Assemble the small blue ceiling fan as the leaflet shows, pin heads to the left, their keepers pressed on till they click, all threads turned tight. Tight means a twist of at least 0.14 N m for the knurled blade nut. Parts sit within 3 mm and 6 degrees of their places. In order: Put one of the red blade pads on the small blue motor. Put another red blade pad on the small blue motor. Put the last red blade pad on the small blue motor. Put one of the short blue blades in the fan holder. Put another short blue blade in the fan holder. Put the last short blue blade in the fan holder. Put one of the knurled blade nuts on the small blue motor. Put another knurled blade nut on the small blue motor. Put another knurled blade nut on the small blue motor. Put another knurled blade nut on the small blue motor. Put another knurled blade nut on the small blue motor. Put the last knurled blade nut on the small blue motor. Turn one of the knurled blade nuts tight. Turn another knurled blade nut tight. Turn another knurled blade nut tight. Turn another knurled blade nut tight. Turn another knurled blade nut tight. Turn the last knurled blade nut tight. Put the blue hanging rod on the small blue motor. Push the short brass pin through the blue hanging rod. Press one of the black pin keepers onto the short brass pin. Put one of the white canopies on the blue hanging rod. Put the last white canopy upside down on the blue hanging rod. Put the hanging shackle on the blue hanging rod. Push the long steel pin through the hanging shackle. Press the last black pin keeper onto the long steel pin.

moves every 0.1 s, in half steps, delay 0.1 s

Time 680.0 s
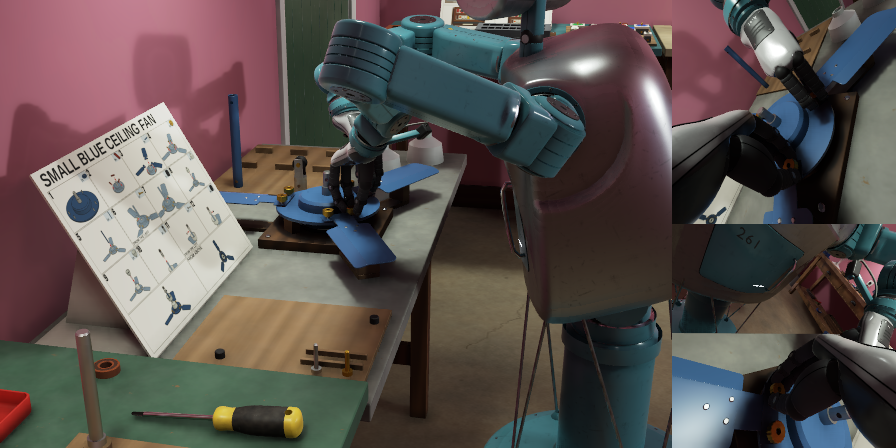C520 R512631653500600501522501403010t514534624i524558625m506559624e547574730 L504631623500600500551500414010t515466624i524441625m506441625e507550537

R501498498498556501500e533474525 L500500500501558498500t501484495e520464503
R499498498499554502500t504520493i498492497m500493497 L500498500501554498500t501485495m500507497
R498498499500552500500t505519493i499493497 L499498502502550501500i498507498e502496501
R498498499500548500500t505518494e520456503 L499498502501546502500t501486495e481550476
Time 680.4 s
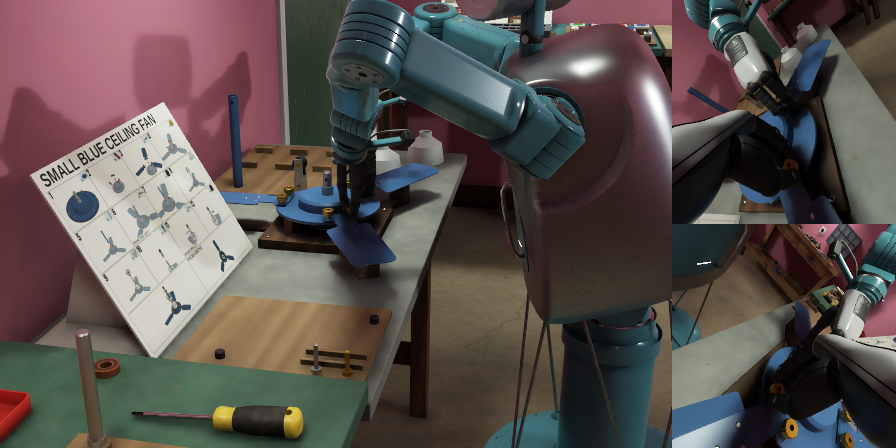C520 R512631653500600500482500402010t514534624i524558625m506559624e553568734 L504631623500600500514500401011t515467624i524442625m506441625e510545537

R498498499500546500500 L499498502500546500500i498506498m500506497e471580468
R498498499500546500500t504518494i498494498m500494497 L500500500500548500500e472592474
R500498500500548500500 L500500500500550500500m500506498e475588485
R501500498500554500500i498493498e503478495 L500498500500556500500t501484495e476590498
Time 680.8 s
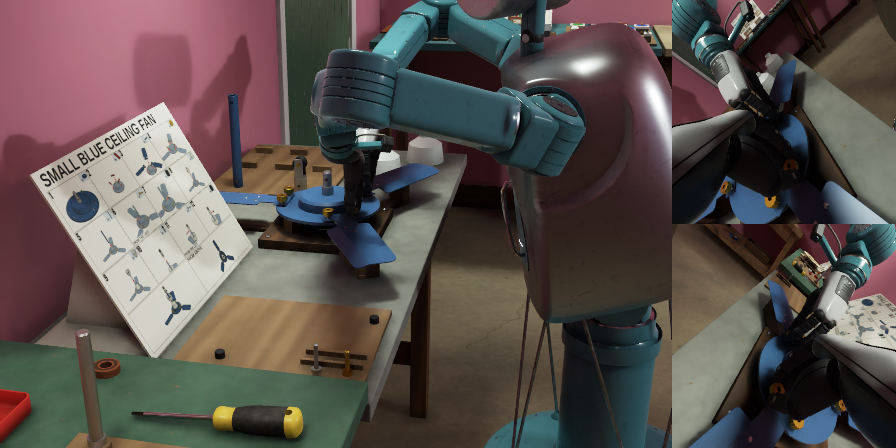C520 R512631653500600500450500414010t514534624i524559625m506560624e556559733 L504631623500600500479500402011t515467624i523441625m506441625e504563532

R501500498500562500500e497500497 L500498500500562500500t501483494i499507497m500507497e483554502
R498498499500566500500 L500498500500566500500e481548532
R498498499502576501500 L500498500498578499500t501484495
R498500499502588501500 L500500500500588500500
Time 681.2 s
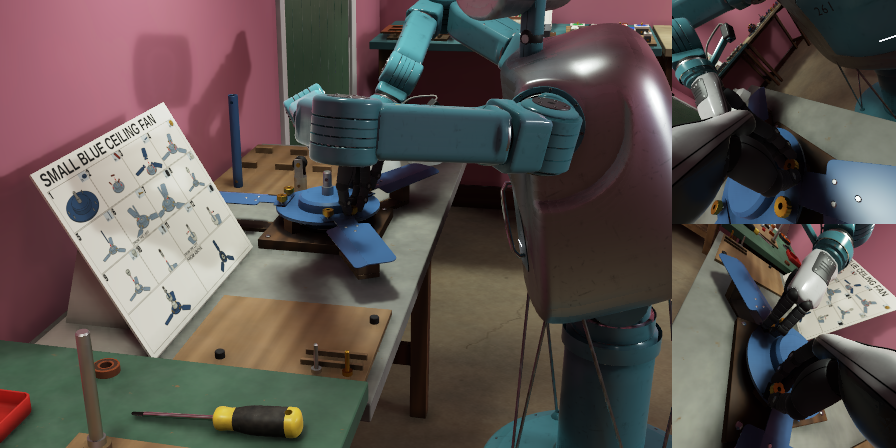C520 R512631652501600501415501447010t514534624i524559625m506560624e553558732 L504631623500600500435500424011t515467624i524441625m506441625e500575538

R498498499499598502500 L502500501500598500500e480520582
R498498499499606502500e432486420 L502498501499606502500
R498498499502610501500t504516494 L502498501498610501500
R498498501502610501500e436490398 L500498500498610501500e498494601
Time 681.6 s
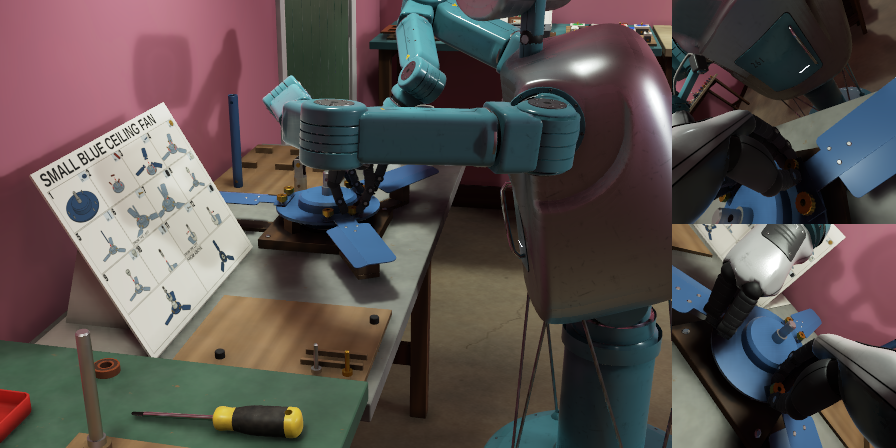C520 R512631652501600499402501519010t514534624i524559625m506560624e541557717 L504631623500600501401500488011t515467624i524441625m506441625e496579556

R498498501502582501500 L502498501498582501500
R498498501502540501500 L502498501498540501500
hold
R499498502t504518494i498492497
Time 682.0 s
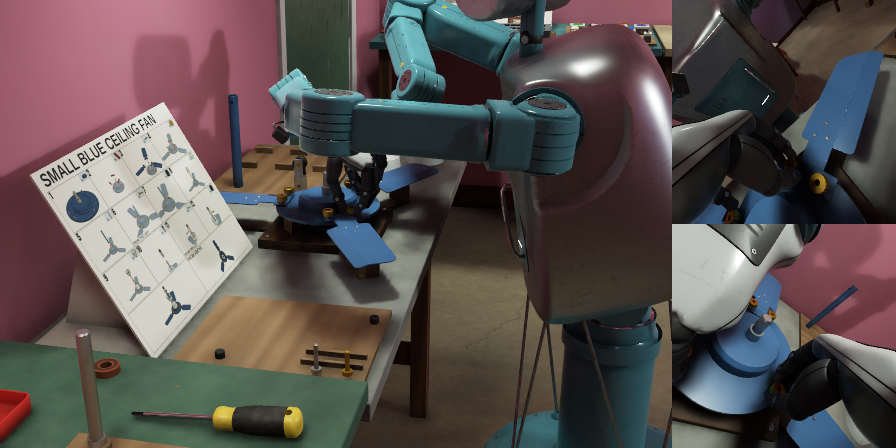C520 R512631652500600499416501554010t514534624i524559625m506560624e535557707 L504631623500600500403500525011t516467624i524441625m506441625e497577566

Rt504517494 Lm500506498
R499498502502498501500t502508498i499496499m500497499 L501498498500498500500t500493498i499503499m500503499
R499498502502496501500t500499500i501500500m500501500 L501500498500496500500t500501500i500499500m500500499
R500498500502488501500i500501500 L500500500500488500500m500499500
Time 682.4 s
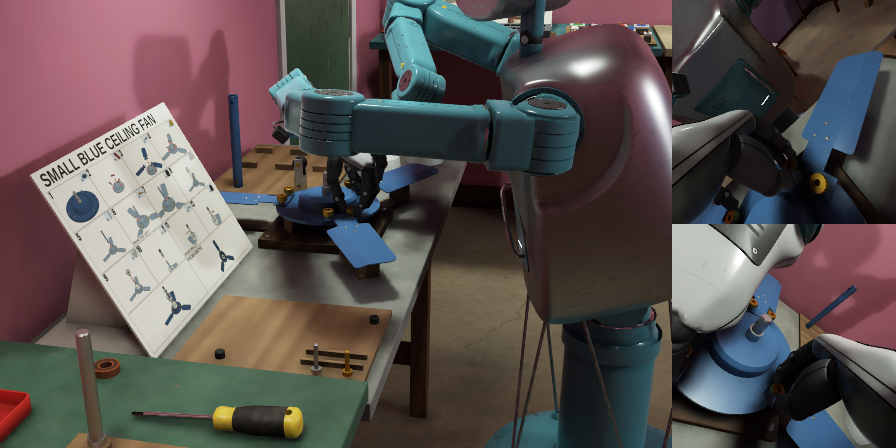C520 R512630652500600500415500552012t514532624i524559625m506560625e535557707 L504631623500600501403500524013t515468624i524440625m506440625e496577565

R500500500501478498500t500499500i500502500m500502500 L500500500498478499500t500501500i500498500m500499500e500494484
R500500500501452498500t500499500i499502500m500502500 L500500500498450499500t500502500i500498500m500498500
R499500502500418500500t500498500i500502500m500502500e546504576 L500500500499418502500i500498500m500498500
R499500502500398500500 L501500498500398500500i500498500e504496406
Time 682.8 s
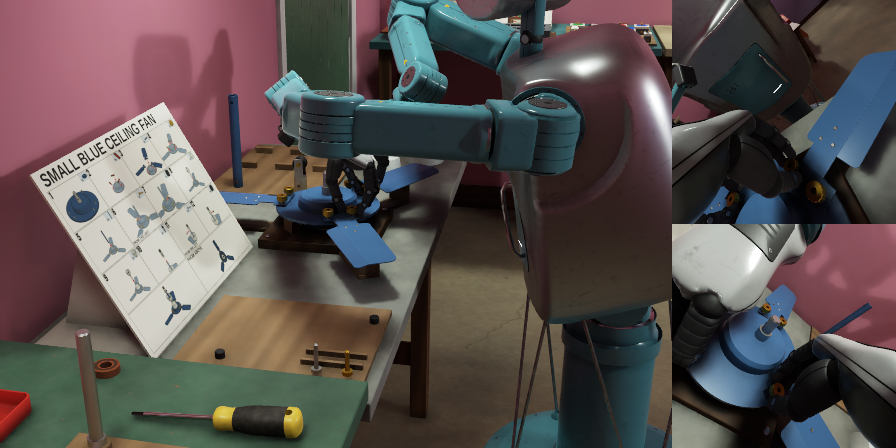C520 R511631652500600500402500519017t514530624i524562625m506563625e540557716 L504631623500600500401500487017t515470624i524438625m507438625e496577557

R500500500500390500500m500499500 L501500498500392500500i500499500
R500500500500396500500i500502500m500499500e567512574 L500498500502398501500e518480410
R502500501498408499500t501500500m500501500e552490545 L500498500502408499500m500498500
R502498501498418499500 L499500498502416499500i500499500
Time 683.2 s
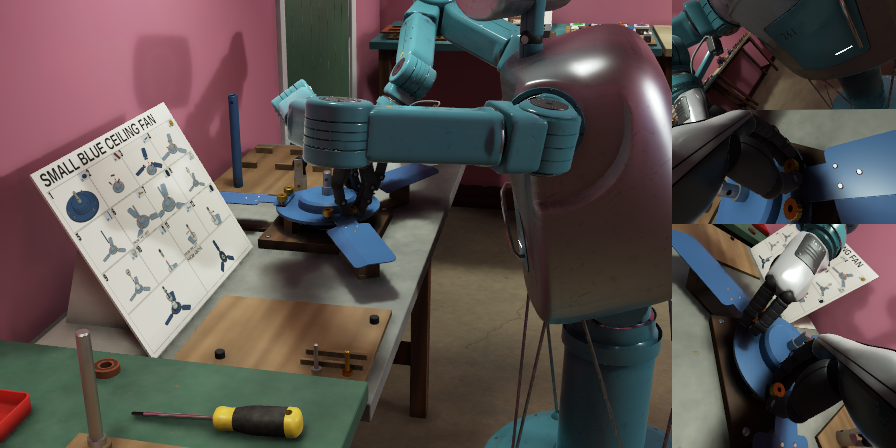C520 R512631652500600501415501447019t514530624i524564625m506563625e553558731 L504631623500600500436499424019t515471624i524437625m507437625e500573538

R499498502498426499500 L499500498502426501500e523462454
R498500501498434499500 L500500500500434500500e521444475
R496500501500438500500m501501501 L500500500500438500500
R498500499500438500500 L500500500500438500500
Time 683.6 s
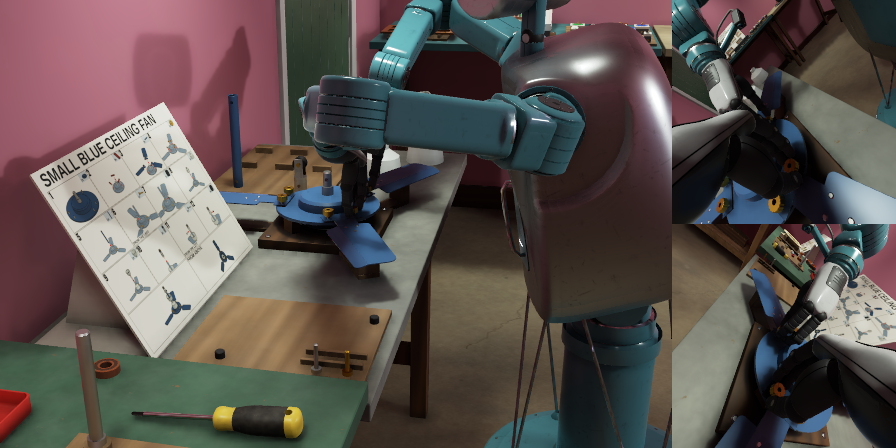C520 R512630653500600501451501413020t515530624i524564625m506564625e555557733 L504631623499600499481499402020t515471624i524436625m507436625e504563532

R500500500500438500500 L500498500500440500500
R502500501500438500500e479546501 L502500501501442498500e509464505
R501500498500440500500 L502502501501440498500e497508497
R499500498500434500500 L501502498500432500500m500499500
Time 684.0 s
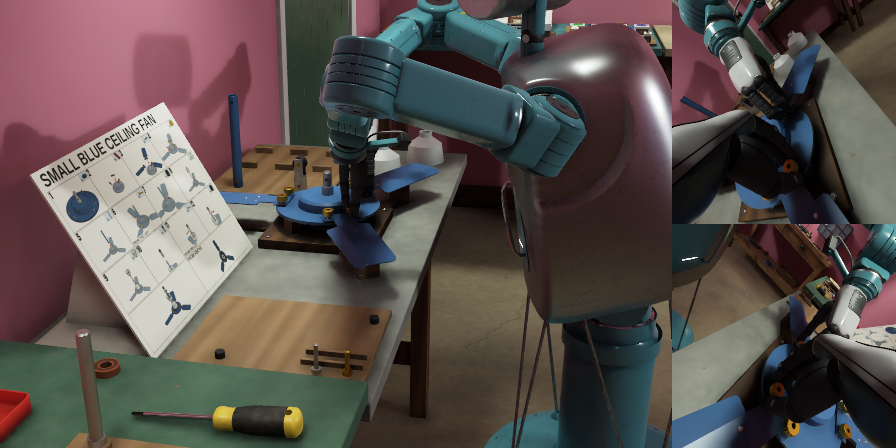C520 R512630652500600500494500400020t515529624i524564625m507565626e551567733 L505631623500600499525499403020t515471624i524436625m507437625e507556532

R500500500500424500500e457534468 L498500501500422500500m500498500
R500500500500414500500 L497498503500414500500
R500500500500404500500e443522441 L498500501502404501500
R500502500500396500500 L500500500502394501500
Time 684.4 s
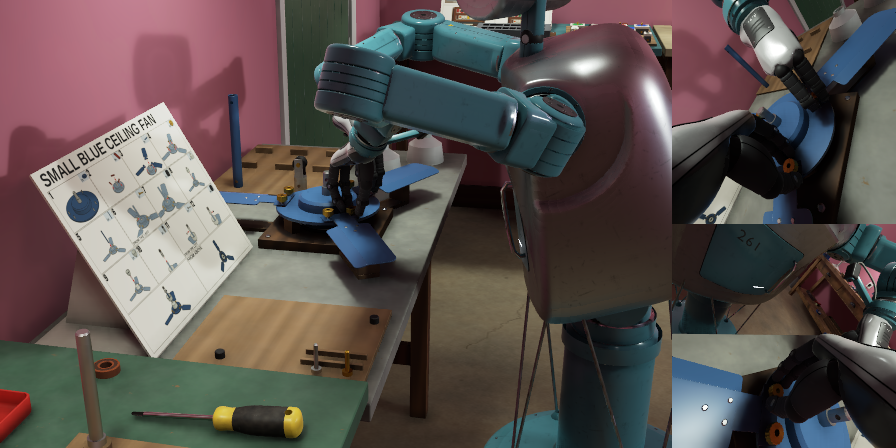C520 R512630652500600500553500415020t515529624i524564625m507565626e541574724 L504631623500600500577500436020t515471624i524436625m507435625e503557541

R498502499500392500500e443510419 L500500500500390500500e484490616
R500502500502390501500 L500500500498390499500m500501500
R500500500501390502500e458496418 L500500500498390499500e501498612
R498502499501400502500 L502502499498400499500
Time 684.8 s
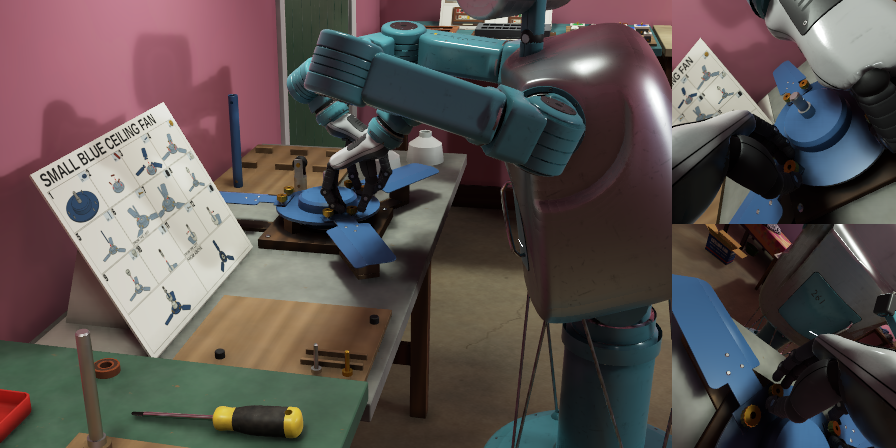C520 R512630652500600499598499480021t515529624i524564625m507565626e531575707 L504630624500600501599500511020t515471624i524436625m507436625e501556564

R498500499504440501500 L502504499498440499500
R500500500504478501500 L502502501498478499500
hold
hold
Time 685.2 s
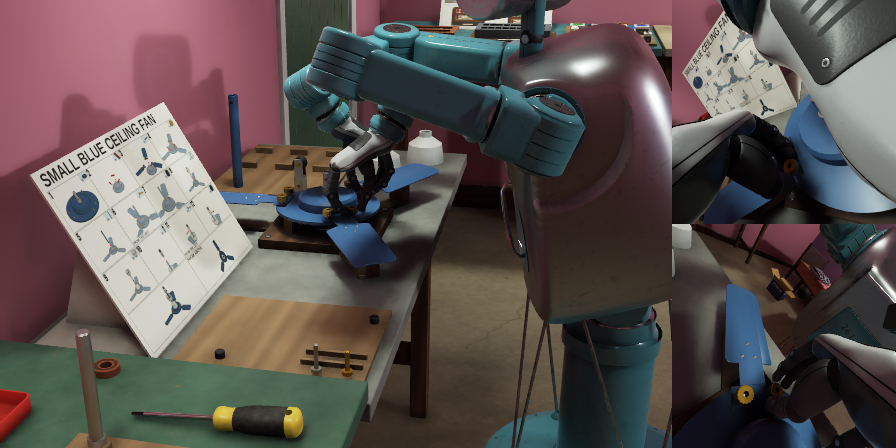C520 R512630652500600500600500507020t515529624i524564625m507565626e528575702 L504631623500600500593500537020t515471624i524436625m507436625e501557571

R498502499500504500500t500503500i500497500m500496500 L500500500500502500500t500497500i500502500m500503500
R500500500500506500500t500505500i500495500m500494500 L500500500500504500500t500495500i500504500m500504500
R499500502500508500500t500505500i500495500 L500500500500508500500m500504500
R499500502500510500500t500502499i499499499m499499499 L500500500500510500500t500501500i500504500m500504500
